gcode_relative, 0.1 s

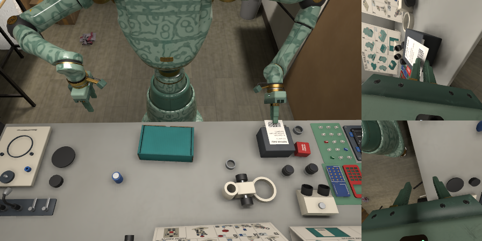R 383 -292 963, -1 -1 -100, 100 -1 -1, 56. L 419 458 859, 83 -1 -56, -56 -2 -83, 9. Base. Camera 918 51 1683, -52 1 -85, 2 100 0

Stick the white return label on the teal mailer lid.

T2 G91 G1 X0.0 Y0.0 Z0.0 A0.0 B0.0 C0.0 S0.0
